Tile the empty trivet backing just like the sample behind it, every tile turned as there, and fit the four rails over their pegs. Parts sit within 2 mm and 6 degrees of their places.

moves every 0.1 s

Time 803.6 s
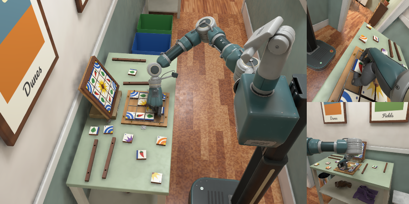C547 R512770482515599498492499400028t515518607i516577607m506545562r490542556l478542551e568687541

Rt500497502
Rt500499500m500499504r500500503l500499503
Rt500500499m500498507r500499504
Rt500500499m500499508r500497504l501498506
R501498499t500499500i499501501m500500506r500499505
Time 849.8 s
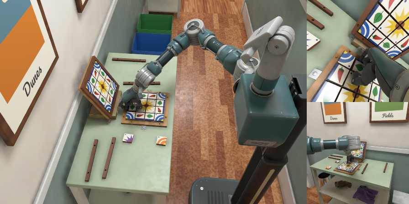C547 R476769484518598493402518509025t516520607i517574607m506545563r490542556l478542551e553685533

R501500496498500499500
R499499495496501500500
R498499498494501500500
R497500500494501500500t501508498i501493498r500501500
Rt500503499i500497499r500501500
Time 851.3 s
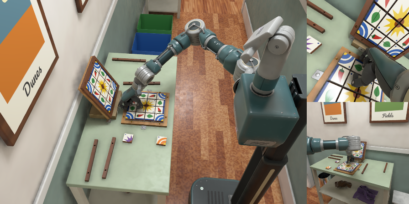C547 R476768484519597485402520509031t516515608i516579608m506544570r490539562l478540555e554686534

R501493499m500499504r500501503
R501487497500500501500t500502498i500497499m500500503r500500502l501499504e501493501
R499482487501500502500t501508498i501492499
R496481474502499502500t501511499i501489500
R492485461502499502500t501508500i501495500
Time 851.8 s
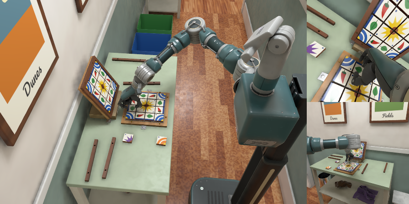C547 R475762479517598486402518509021t516521607i517571607m506544574r490540566l479539560e552683533

R489490453502499503500t500501499i500499499m500500499l500500499
R486494450502499503500t500496500i500498500m500499500l500500501e467499474
R484496450503499503500t500499500i500496501l500500501e466499471
R482497452503499503500t500503500l500500501e467499468
R481499452502499503500i500498500e468502465
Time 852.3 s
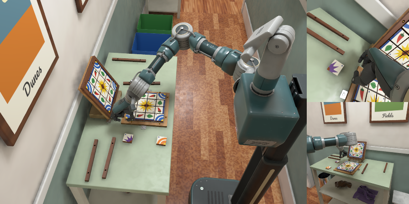C547 R467759455512599491401513507017t517523607i517567608m506543574r490540566l479539560e536682519

R478500454502499503500i500499499m500501500l500500499e469504462
R475501454502499503500t501503499i501495498m500501499r500500499l500500498e471504460
R473502456502499503500t500501500i500500499m500501500r500500501l500500499
R472503458502499504500t500501500i500499500r499500500
R470503460502499504500i499502501r500500501
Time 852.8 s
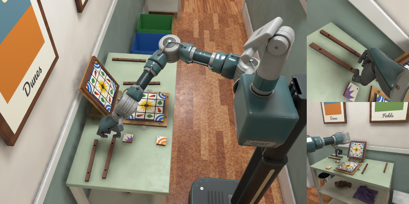C547 R453760432507600494400508506012t517527606i518565607m506544574r490540566l478539559e522685498

R469505461503499504500i500501501
R469506464503499504500l501500501e485511452
R471508468502499503500e489511454
R476509476502499503500e493511461
R484509484502499503500e496509471
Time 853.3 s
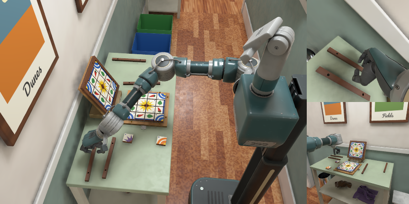C547 R437763415503600499400503504012t517527606i518566608m506544574r490540566l479539560e515690474

R492507493501500503500e498506484
R497504497e499505492
Re499504496
hold
hold
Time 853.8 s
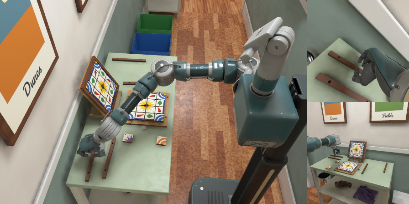C547 R435766413500600499400500504012t517527606i518566608m506544574r490540566l479539560e515692470

R501499500
hold
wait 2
R500507500501500500500
R500515500
R501517499
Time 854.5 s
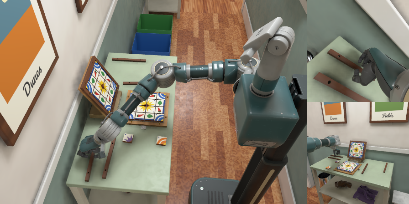C547 R435769413500600500400500504012t517527606i518566608m506544574r490540566l479539560e515694470

R501513499t501502500i500497500
R501507499t500505500i500495500
R501504500i500495500
Rt500504500i501495500
Ri501495500
Rt500497500i500499499
